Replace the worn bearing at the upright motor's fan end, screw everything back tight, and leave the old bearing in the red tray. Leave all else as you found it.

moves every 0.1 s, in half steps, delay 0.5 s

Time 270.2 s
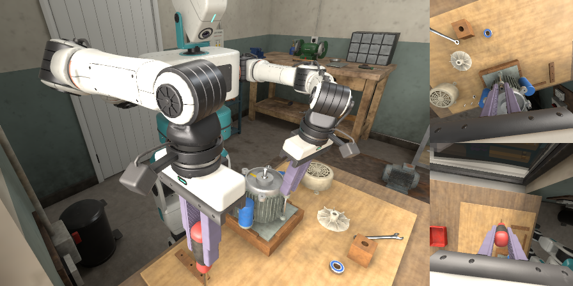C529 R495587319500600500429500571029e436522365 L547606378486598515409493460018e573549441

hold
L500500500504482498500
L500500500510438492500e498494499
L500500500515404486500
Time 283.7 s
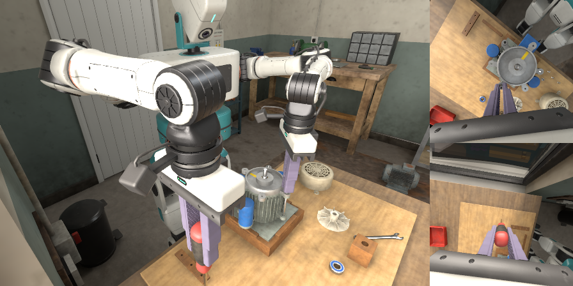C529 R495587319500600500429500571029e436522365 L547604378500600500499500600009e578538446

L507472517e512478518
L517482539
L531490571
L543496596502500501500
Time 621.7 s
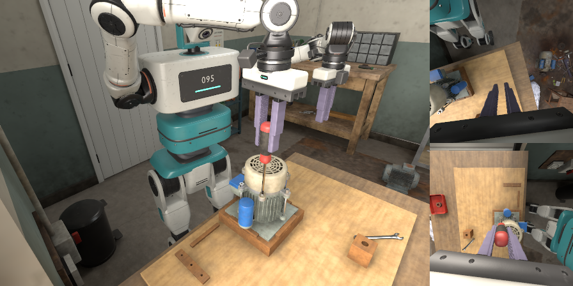C529 R529570374500600500451500587028e456498388 L590585442500600500581500558018e605538512

R501492498502492501500
R500490500500456500500
R500494500500418500500
R501500498500400500500
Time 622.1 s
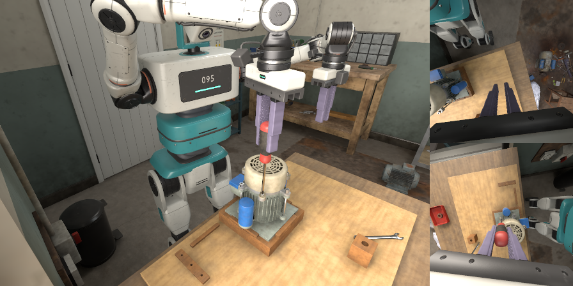C529 R529570374500600499455501589028e456497388 L590585442500600500581500558018e605538512

R501502498500396500500
R500500500500396500500
R502498501500398500500e499516484
R503498500500398500500
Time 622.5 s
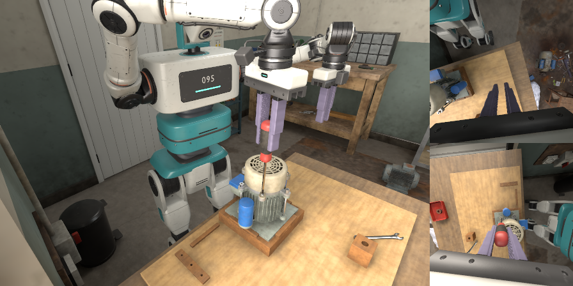C529 R529569374500600500435500576028e456499386 L590585442500600500581500558018e605538512

R502500501500396500500
R502500501500396500500
R500500500500398500500
R500500500500398500500e501516488
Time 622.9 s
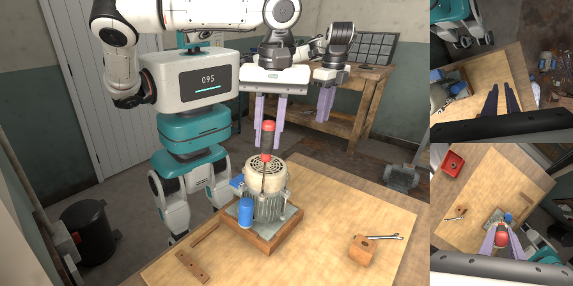C529 R530569374500600500400500507028e455504381 L590585442500600500581500558018e605538512

R500500503502396501500
R500500503502396501500
R499500502500398500500
R499500502500398500500
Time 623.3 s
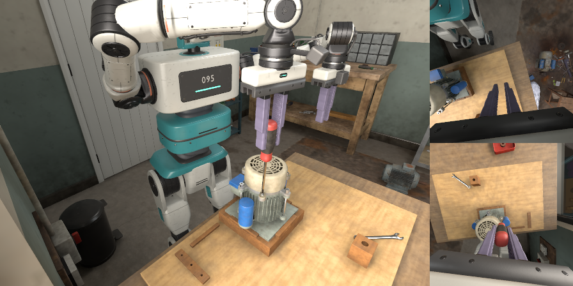C529 R530568374500600500425500434028e455509377 L590585442500600500581500558018e605538512

R499500502500396500500e503512492
R500500500500396500500
R499500502502396501500
R499500502502398501500
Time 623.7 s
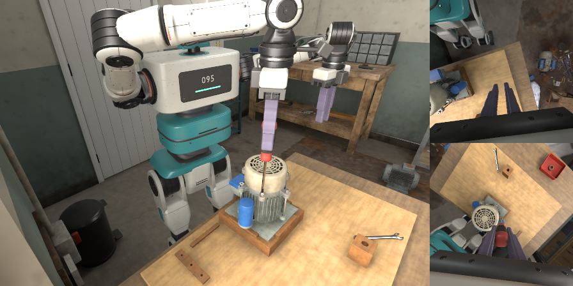C529 R530569374500600500494500400028e456513375 L590585442500600500581500558018e605538512

R500500500500398500500
R498500499500396500500
R497500500500396500500e501510496
R500500500500396500500
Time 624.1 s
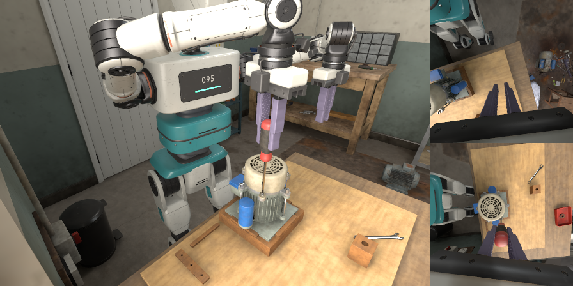C529 R530569374500600500567500426028e456517372 L590585442500600500581500558018e605538512

R500500500500404500500
R500506500499442502500
R500512500499480502500
R500508500
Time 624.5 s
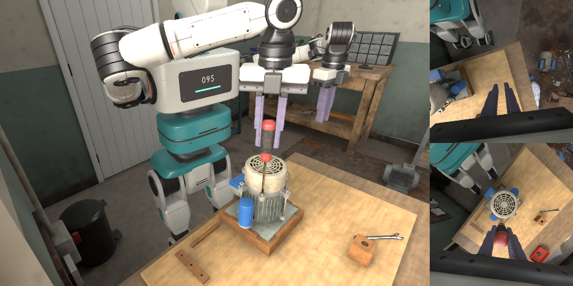C529 R530569374500600500600500496028e457520371 L590585442500600500581500558018e605538512

R498504499500508500500
R500504500500544500500
R500504500500584500500
R500504500500602500500e494484505
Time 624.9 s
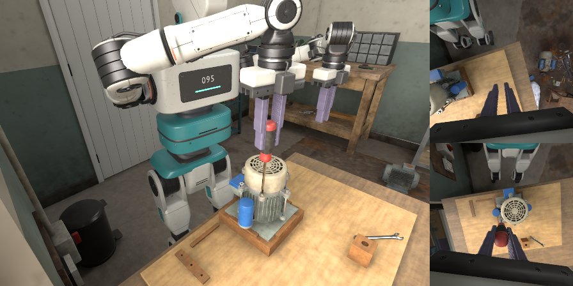C529 R530570374500600500587500549028e458522370 L590585442500600500581500558018e605538512

R500504500500606500500
R500504500500606500500
R501504498502604501500
R501504498502604501500e500482510
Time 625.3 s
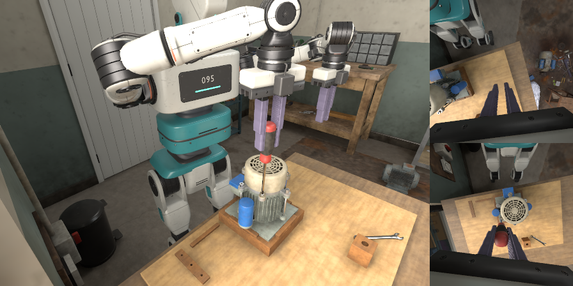C529 R530570374500600500596500529028e457521370 L590585442500600500581500558018e605538512

R500504500500606500500
R500504500499606502500
R500504500500604500500
R501504498500604500500
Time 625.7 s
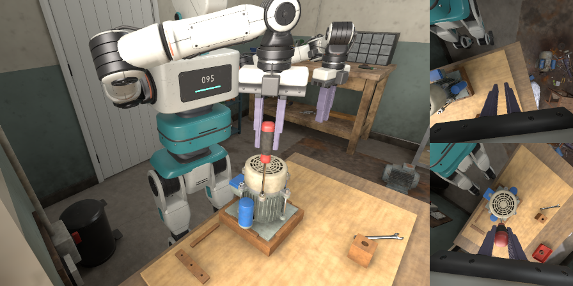C529 R530570374500600500588499452028e456518372 L590585442500600500581500558018e605538512

R501504498500604500500e498480513
R501504498500604500500
R500504500500606500500
R500504500500606500500
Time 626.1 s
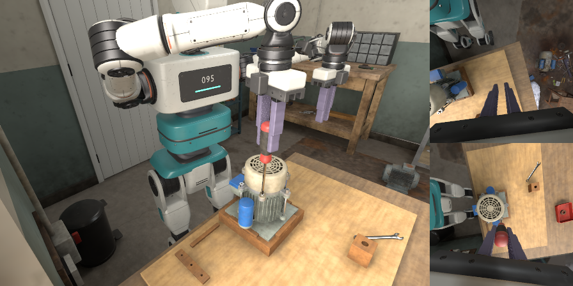C529 R530570374500600500527500404028e456514374 L590585442500600500581500558018e605538512

R498504499500604500500e498478516
R498504499500604500500
R500504500500604500500
R500504500500604500500
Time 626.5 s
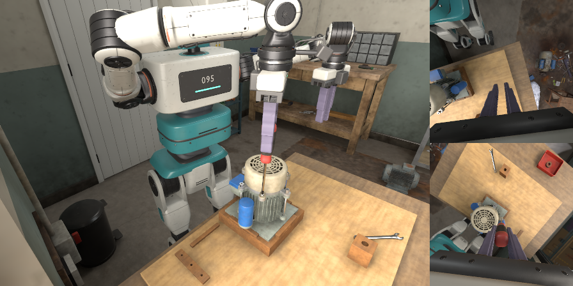C529 R530570374500600500451500413028e455510376 L590585442500600500581500558018e605538512

R500504500500604500500
R500504500500604500500e503476524
R500504500500604500500
R500504500500604500500
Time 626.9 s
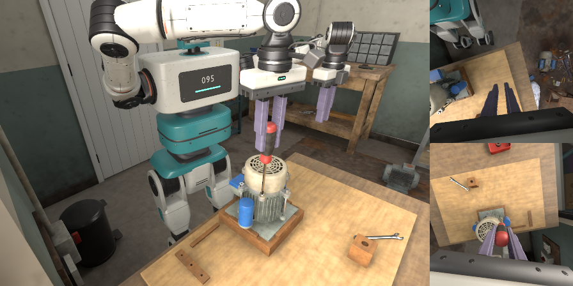C529 R530570374500600500403500474028e455506380 L590585442500600500581500558018e605538512

R499504502500598500500
R500504500500560500500
R500504500500520500500
hold
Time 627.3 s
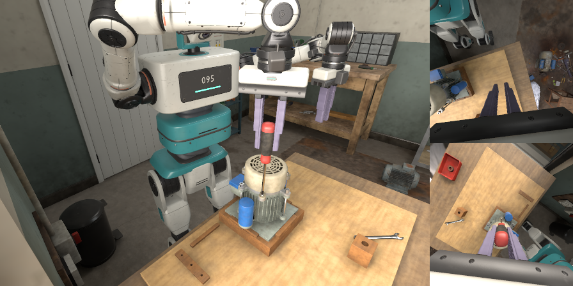C529 R530570374500600500414500551028e455501384 L590585442500600500581500558018e605538512

hold
R500498500
R500492500499492502500
R501490498499456502500
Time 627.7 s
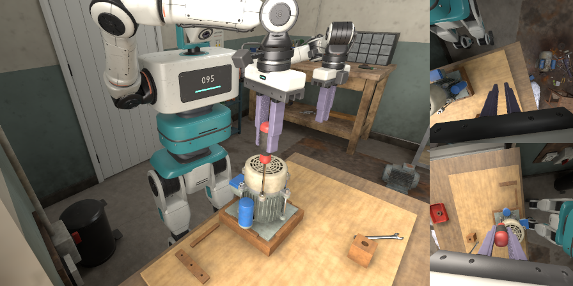C529 R529570374500600500454500589028e455498387 L590585442500600500581500558018e605538512

R503494500500416500500
R503500500502400501500
R500500500500398500500e497516480
R500500500500398500500
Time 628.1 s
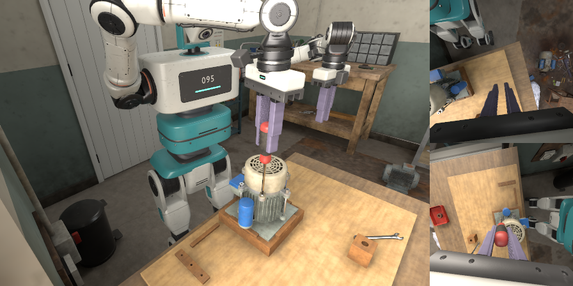C529 R529569374500600500453500588028e455498387 L590585442500600500581500558018e605538512

R500500500500396500500
R501500498500396500500
R503500500500398500500
R502500501500398500500e502516487
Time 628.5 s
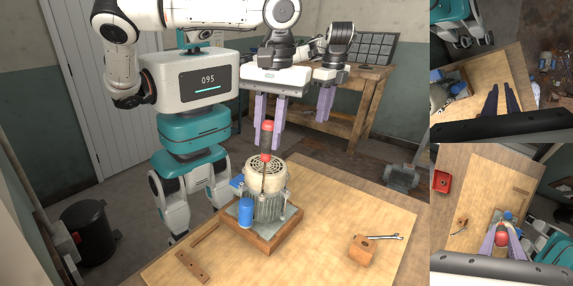C529 R530569374500600500407500537028e455502383 L590585442500600500581500558018e605538512

R500500503500396500500
R499500502502396501500
R500500500502398501500
R502500501500398500500
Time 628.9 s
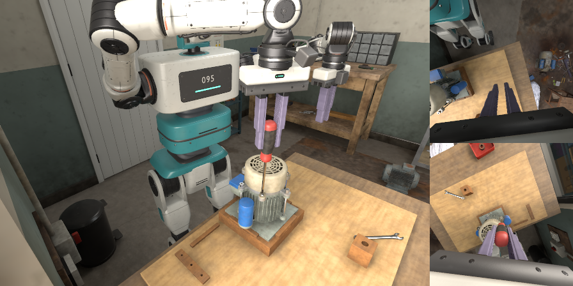C529 R530569374500600500409500459028e455507379 L590585442500600500581500558018e605538512

R500500503500396500500e501514491
R499500502500396500500
R499500502500396500500
R500500500500396500500
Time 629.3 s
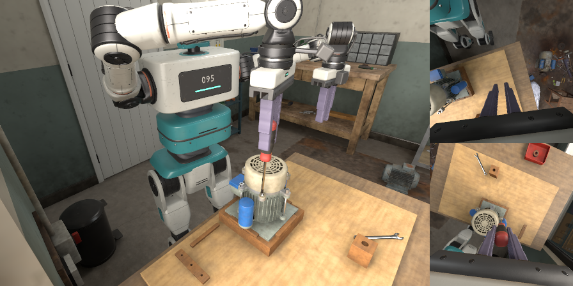C529 R530569374500600500465500406028e456511375 L590585442500600500581500558018e605538512

R500500500502398501500
R499500502502398501500e503512495
R499500502500396500500
R497498500500396500500
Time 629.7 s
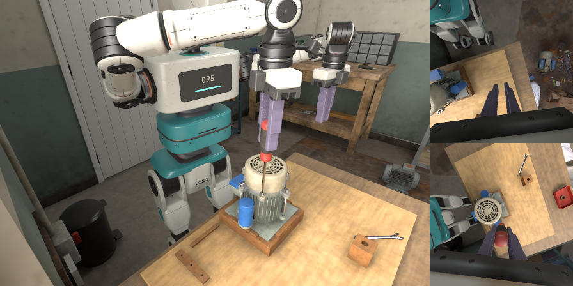C529 R530569374500600500542500409028e456515373 L590585442500600500581500558018e605538512

R498500499500398500500
R500500500500398500500
R500500500499404502500e500502500
R499506502499440502500e499490504
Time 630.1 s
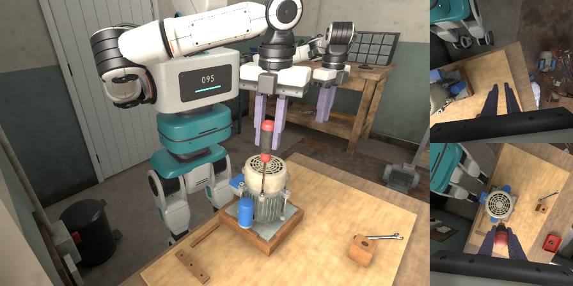C529 R530569374500600500594500467028e457519371 L590585442500600500581500558018e605538512

R500510500500480500500
R500508500
R500506500500506500500
R500504500500544500500e495490504
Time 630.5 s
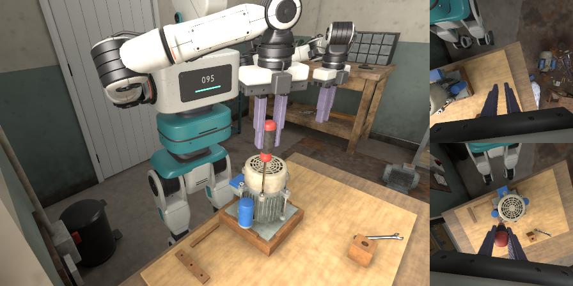C529 R530569374500600500591500541028e457521370 L590585442500600500581500558018e605538512

R500504500500584500500
R500504500500602500500
R501504498502604501500
R501504498502604501500e500482510
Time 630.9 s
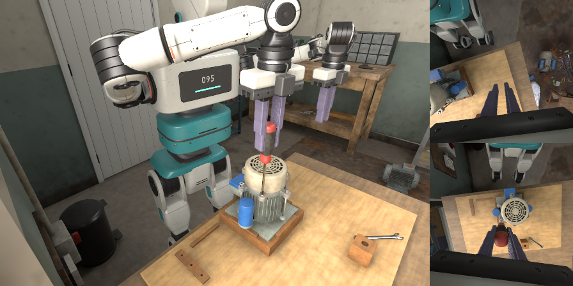C529 R530570374500600500588500548028e457521370 L590585442500600500581500558018e605538512

R502504501499606502500
R502504501499606502500
R500504500500604500500
R498504499500604500500e496480512
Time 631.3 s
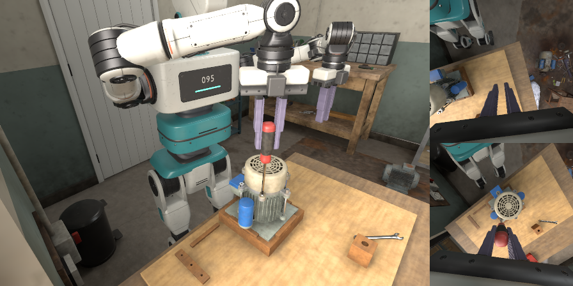C529 R530570374500600500598500480028e456517372 L590585442500600500581500558018e605538512

R498504499500606500500
R501504498500606500500 L500500500
R501504498502604501500
R500504500502604501500
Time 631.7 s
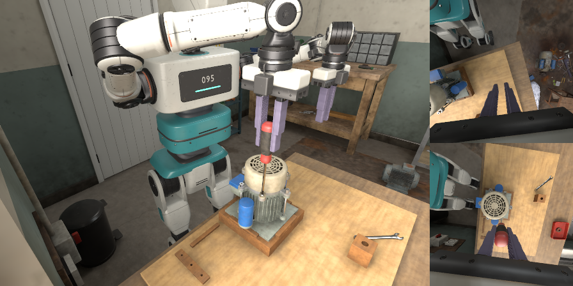C529 R530570374500600500555500416028e456513374 L590585442500600500581500558018e605538512

R500504500500606500500
R500504500500606500500
R500504500500604500500
R500504500500604500500
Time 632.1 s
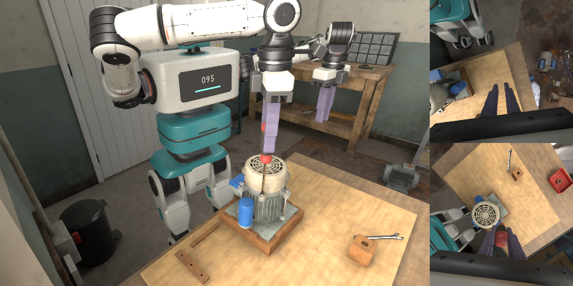C529 R530570374500600500479500402028e455509377 L590585442500600500581500558018e605538512

R500504500500604500500
R500504500500606500500e502476521
R500504500500606500500
R499504502500604500500
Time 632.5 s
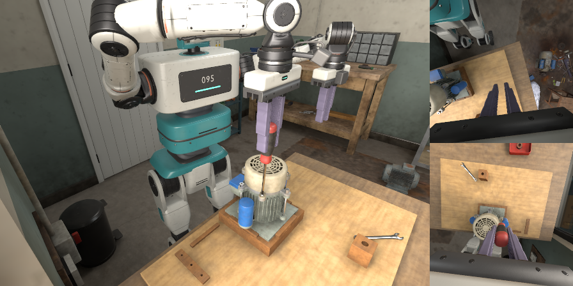C529 R530570374500600500415500447028e455506380 L590585442500600500581500558018e605538512

R499504502500604500500
R500504500500604500500
R500504500500596500500
R500504500500560500500
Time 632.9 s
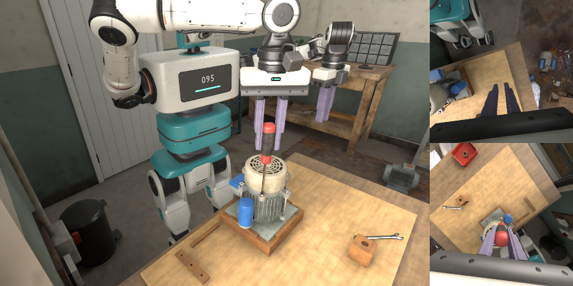C529 R530570373500600500403500524028e455501384 L590585442500600500581500558018e605538512

R500504500500522500500
hold
hold
R500498500
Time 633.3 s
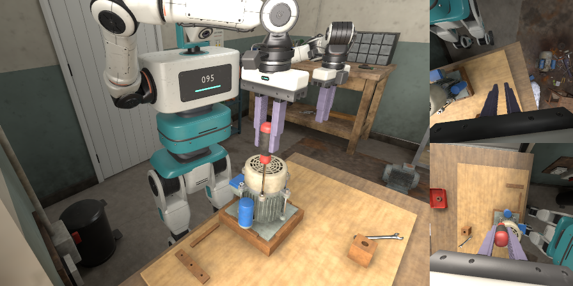C529 R529570374500600500447500585028e456497389 L590585442500600500581500558018e605538512

R500492500500492500500
R501490498500456500500
R501494498500416500500
R501500498500400500500
R500500500500398500500
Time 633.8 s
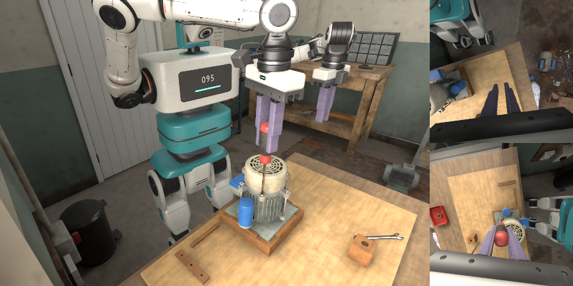C529 R529570374500600500455500589028e456496389 L590585442500600500581500558018e605538512

R502500501500396500500
R502500501500396500500
R502500501500398500500
R500500500500398500500
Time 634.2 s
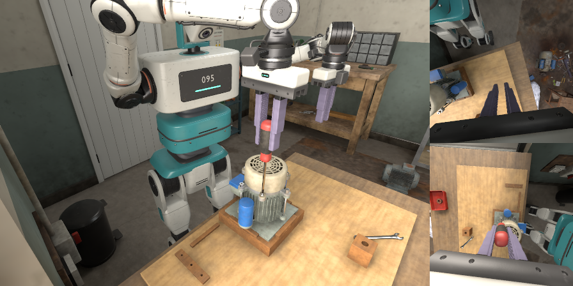C529 R530569373500600500422500562028e455499385 L590585442500600500581500558018e605538512

R500500500500396500500e504516488
R502500501500396500500
R502500501500398500500
R502500501500398500500
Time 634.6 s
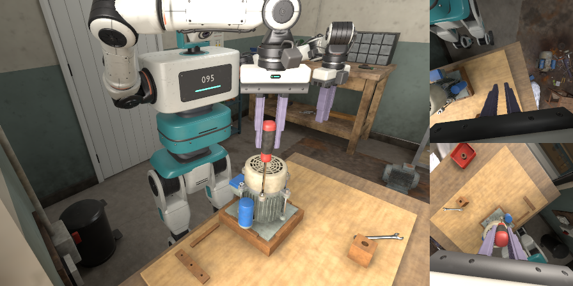C529 R530569374500600500401500488028e455505380 L590585442500600500581500558018e605538512

R499500502500396500500
R499500502500396500500
R499500502500398500500e503514492
R500500500500398500500
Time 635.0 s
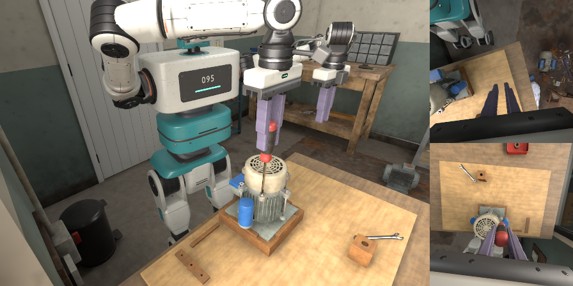C529 R530569374500600500439500421028e455509377 L590585442500600500581500558018e605538512

R499500502500396503500
R499500502499396502500
R499500502500396500500
R500498500502398501500e502512494
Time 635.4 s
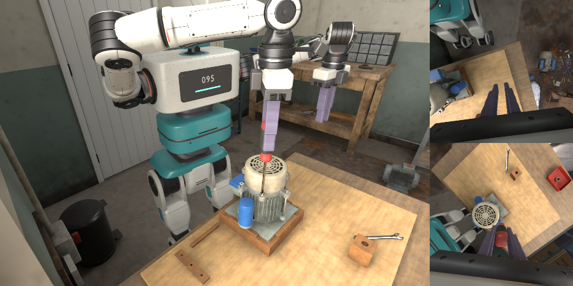C529 R530569374500600500514500401028e455513374 L590585442500600500581500558018e605538512

R500500500502398501500
R499500502500396500500
R498500499500396500500
R498500499500404500500
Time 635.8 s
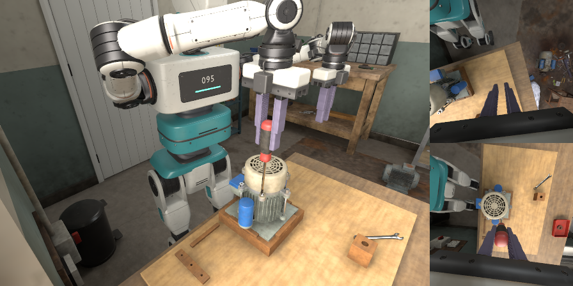C529 R530569374500600499580500441028e456517372 L590585442500600500581500558018e605538512

R500506500500440500500
R499512502
R500508500
R500504500500508500500
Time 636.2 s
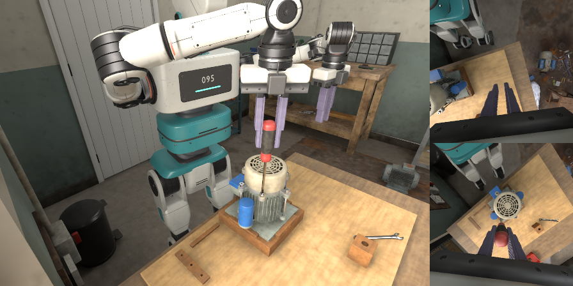C529 R530569374500600500599500516028e457521370 L590585442500600500581500558018e605538512

R500504500500546500500e499490504
R502504501500588500500
R502504501500608500500
R503504500502610501500
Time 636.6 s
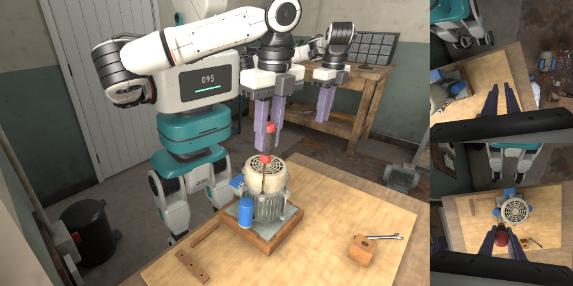C529 R529570374500600500587500550028e457522370 L590585442500600500581500558018e605538512

R501504498502610501500e496480509
R500504500500612500500
R500504500500612500500
R501504498500610500500
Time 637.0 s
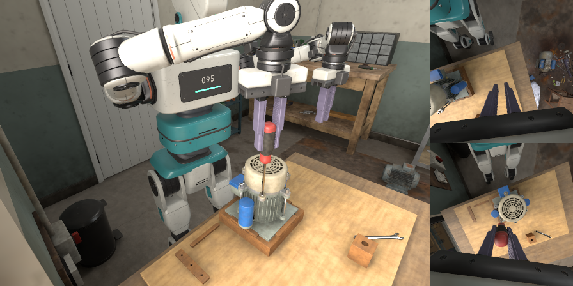C529 R530570374500600500600500508028e456520371 L590585442500600500581500558018e605538512

R501504498500610500500
R500504500500612500500e499480512
R500504500500612500500
R501504498502610501500
